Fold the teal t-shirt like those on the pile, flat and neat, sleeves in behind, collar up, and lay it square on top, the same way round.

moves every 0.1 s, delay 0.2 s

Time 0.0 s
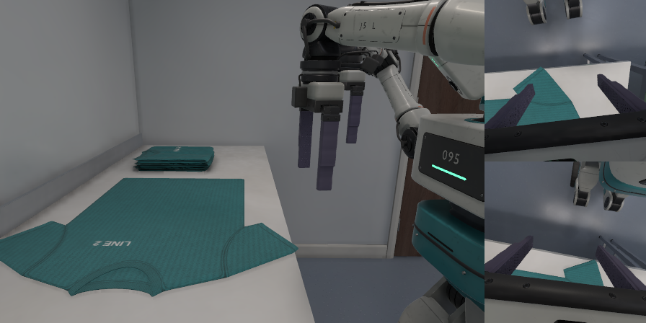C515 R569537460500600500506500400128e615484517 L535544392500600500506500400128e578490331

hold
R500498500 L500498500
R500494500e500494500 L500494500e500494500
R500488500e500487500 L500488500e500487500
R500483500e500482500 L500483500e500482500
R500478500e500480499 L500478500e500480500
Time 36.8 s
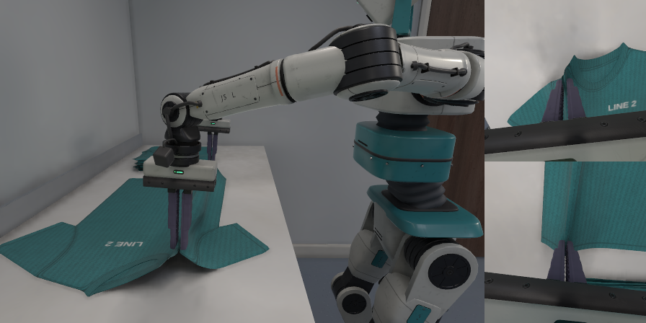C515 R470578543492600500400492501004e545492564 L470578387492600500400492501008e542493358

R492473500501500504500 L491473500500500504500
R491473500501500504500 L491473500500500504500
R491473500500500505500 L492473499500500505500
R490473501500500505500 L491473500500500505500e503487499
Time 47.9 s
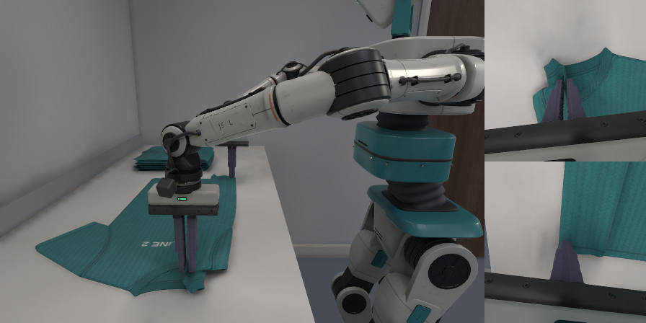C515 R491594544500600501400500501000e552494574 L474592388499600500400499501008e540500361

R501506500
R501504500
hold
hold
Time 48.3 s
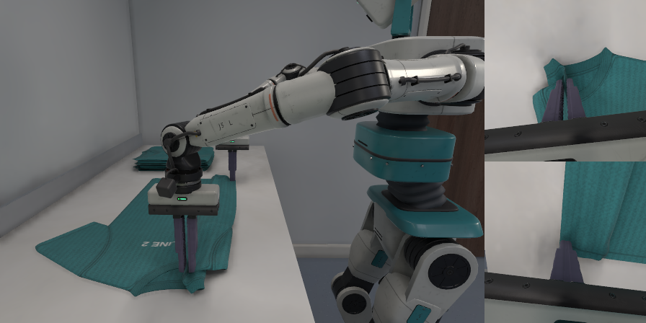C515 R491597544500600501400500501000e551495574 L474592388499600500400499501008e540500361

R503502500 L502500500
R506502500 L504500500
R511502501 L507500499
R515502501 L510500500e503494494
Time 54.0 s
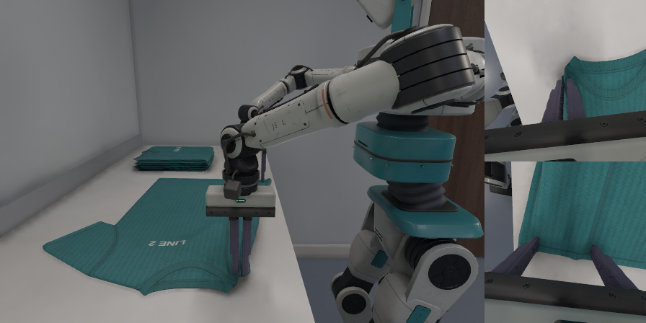C515 R507597541500600500400500501101e560497582 L501593388500600500400500501008e555496345

hold
R498503501500500501490
hold
R498503501
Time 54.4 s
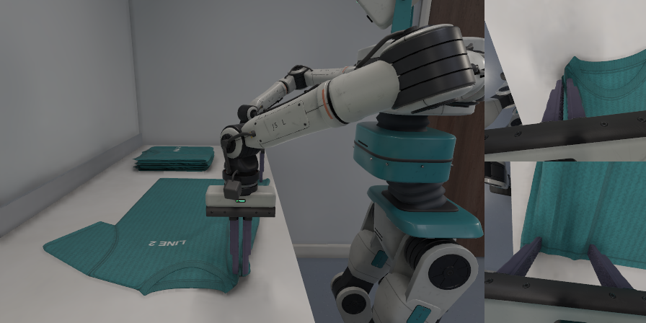C515 R506597541501600500400501501094e559497582 L501593388500600500400500501008e555496345

R498503501500500501490
R498503500500500501490
R498503500500500501490
R498503501500500501490
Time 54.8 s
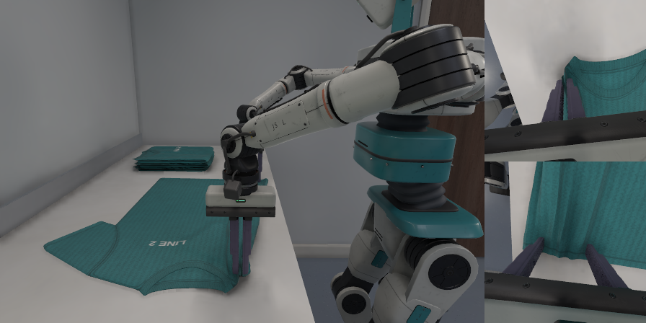C515 R505597541501600500400501501084e559497582 L501593388500600500400500501008e555496345

R498503501500500501490
R498503501500500501490
R498503500500500501490
R498503500500500501490
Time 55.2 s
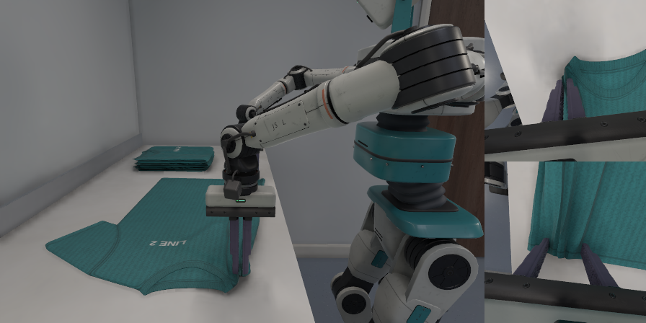C515 R505597541501600500400501501062e559497581 L501593388500600500400500501008e555496345

R499503500500500501490
R499503501500500501490
R499503501500500501493
R498503501500500501490
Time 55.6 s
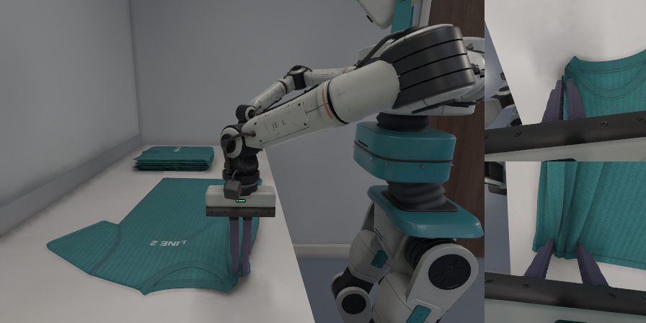C515 R504597541500600500400500501043e559497581 L501593388500600500400500501008e555496345

hold
R498503500500500500491
hold
R499503501500500501494
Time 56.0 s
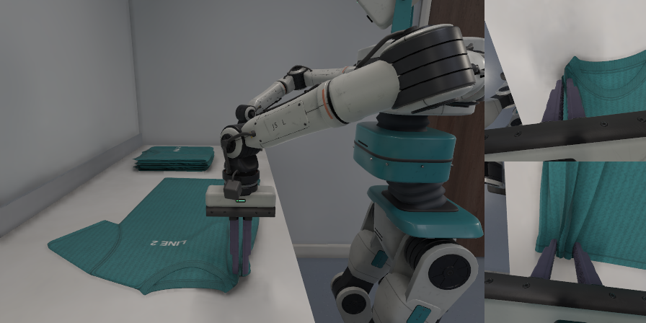C515 R504597541500600500400500501026e559497581 L501593388500600500400500501008e555496345

R499503501
R498503501500500500492
hold
R498503501500500500495
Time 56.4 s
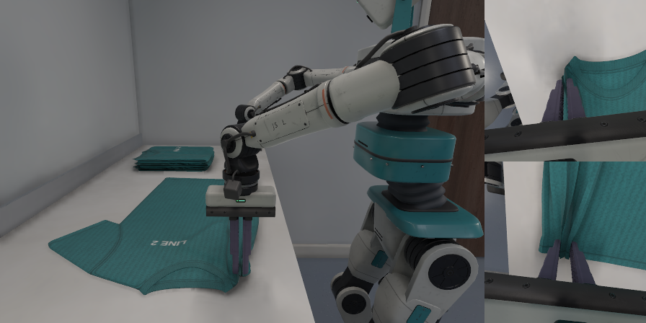C515 R503597541500600500400500501013e558497581 L501593388500600500400500501008e555496345

hold
R499503500
R499503500500500501500
R499503501
R499503501
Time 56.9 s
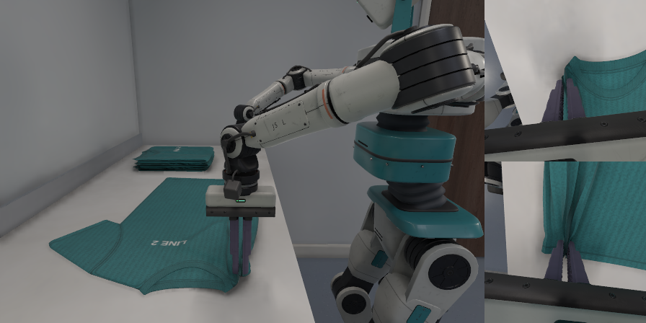C515 R503597541500600500400500501008e558497580 L501593388500600500400500501008e555496345

hold
hold
hold
R500500501 L500497500
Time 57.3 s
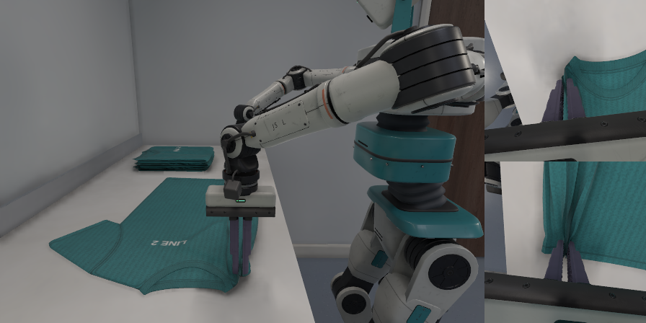C515 R502597541500600500400500501008e558497580 L501593388500600500400500501008e555496345

R499497501500500501500 L499493500500500501500
R498491500500500502500 L499488500
R498485500500500503500 L500483500500500501500
R498480500500500503500 L499478500500500502500e507489495
R498476500500500504500 L498474500500500503500e509488494
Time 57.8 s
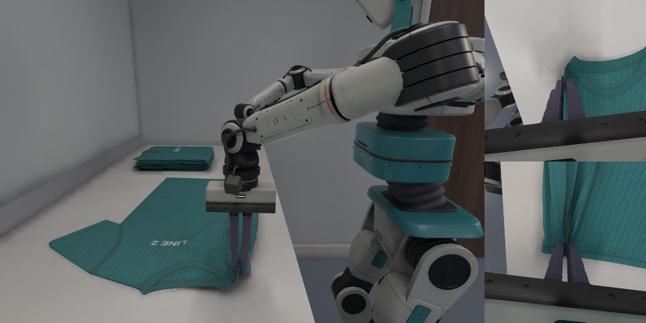C515 R502596541499600500400499501008e558496581 L501591388499600500400499501008e556495344

R499473500500500504500 L499471500500500503500e508489495
R500472500500500504500 L500470500500500503500
R499472500500500504500 L499469500500500504500
R500473500500500504500 L500470500500500504500
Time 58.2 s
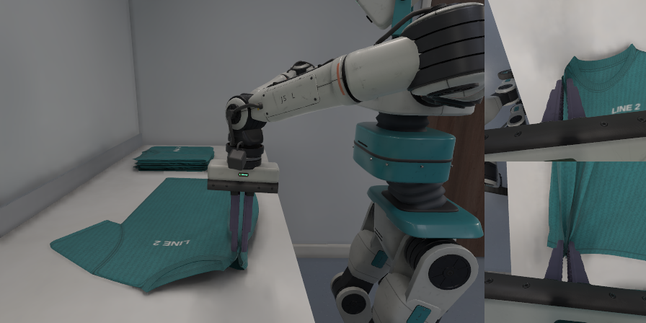C515 R501585541493600500400493501008e562492584 L500579388495600500400495501008e559490341

R500473500500500504500 L500470500500500504500
R500472500500500505500 L500469500500500504500
R500472500500500505500e511487505 L499469500500500504500
R500473500500500504500e510487504 L499469500500500505500
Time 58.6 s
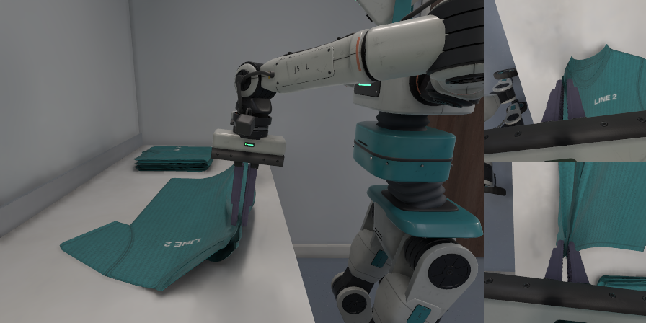C515 R501573541487599500401487501008e567488587 L500566388489599500401489501008e564487338

R499473500500500504500e509492504 L500470500500500505500
R499472500500500504500 L500470500500500505500
R500472500500500505500 L500469500500500505500
R500473500501500505500 L500470500499500505500e507492498
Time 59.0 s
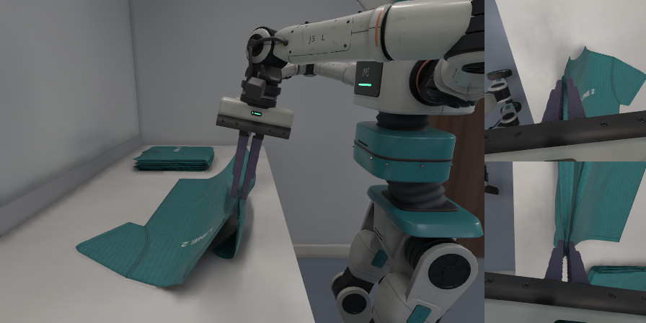C515 R501559541478598500402478501008e572483590 L500551388480598500402480501008e568484336

R500473500501500505500 L500471500499500505500e506491499
R500475500500500504500 L500472500500500505500e507493498
R500479500500500504500 L500476500500500505500
R500483500500500503500 L500482499500500504500
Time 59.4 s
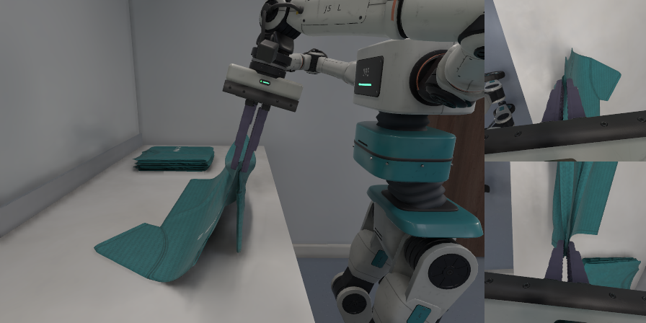C515 R501549541472596501404472500008e576481591 L500539388473596500404473501008e572481335

R500488500500500502500 L499487500
R500492500 L499491500500500502500
R500496500 L500496500
hold
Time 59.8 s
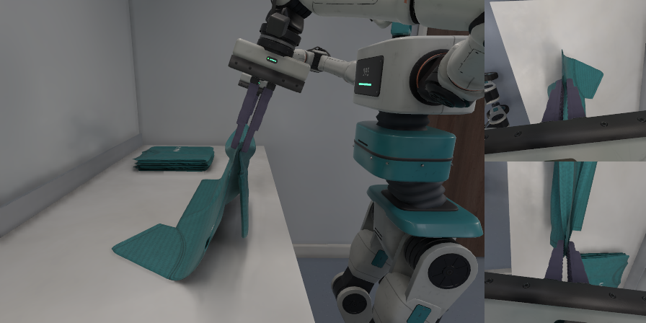C515 R501539541466594501406466500008e578479592 L500529388467594500406467501008e574480335

hold
R500500501500500501500 L500500500
hold
R500500500
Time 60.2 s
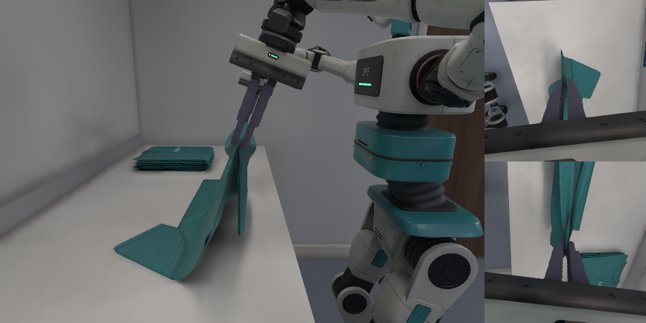C515 R501538541466594501406466500008e578479592 L500528388465594500406465501008e574480334

hold
hold
hold
hold
R500504500500500499500 L500504500500500499500
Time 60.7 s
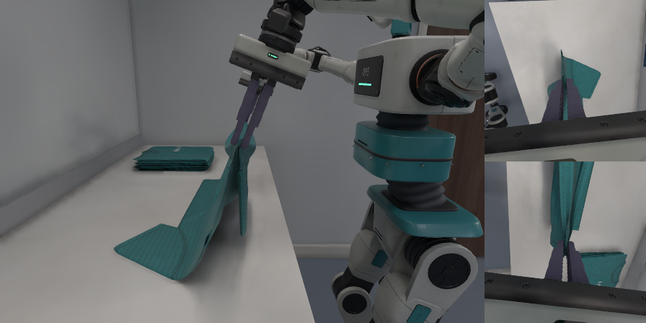C515 R501538541465594501406465500008e579479592 L500528388466594500406466501008e574480334

R501509500 L501508500
R502515500500500498500 L502514500500500498500
R503519500500500497500 L503520500500500497500
R504523500500500496500 L505525500500500496500
